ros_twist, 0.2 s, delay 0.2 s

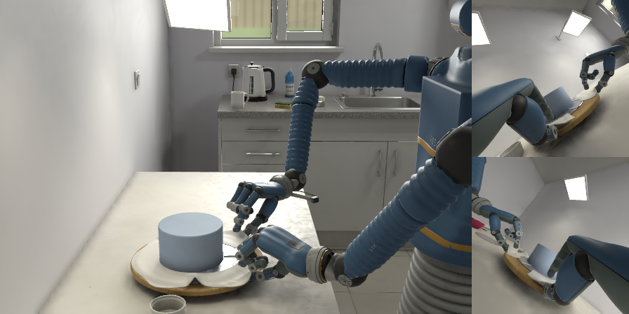R 721 1 72, 49 53 -69, 47 51 72, 9, tips 27 49 198, 29 99 200, 11 70 120, -18 64 107. L 696 272 72, 60 -39 -70, -58 38 -72, 5, tips 27 -52 198, 29 -97 200, 11 -70 120, -18 -65 107. Camera 703 1648 765, 2 -96 -27, -100 -2 0

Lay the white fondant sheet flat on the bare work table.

right_twist: {linear: {x: 0.000, y: 0.000, z: 0.000}, angular: {x: 0.00, y: 0.00, z: 0.00}}
right_gripper: {position: 0.002}
right_thumb: {thumb_x: -0.002, thumb_y: 0.008, thumb_z: 0.000}
right_index: {index_x: 0.000, index_y: -0.014, index_z: 0.000}
right_middle: {middle_x: 0.000, middle_y: 0.000, middle_z: 0.000}
right_ring: {ring_x: 0.000, ring_y: 0.000, ring_z: 0.000}
left_twist: {linear: {x: 0.000, y: 0.000, z: 0.000}, angular: {x: 0.00, y: 0.00, z: 0.00}}
left_gripper: {position: 0.000}
left_thumb: {thumb_x: -0.002, thumb_y: -0.001, thumb_z: -0.002}
left_index: {index_x: 0.000, index_y: 0.015, index_z: 0.000}
left_middle: {middle_x: 0.000, middle_y: 0.000, middle_z: 0.000}
left_ring: {ring_x: 0.000, ring_y: 0.000, ring_z: 0.000}
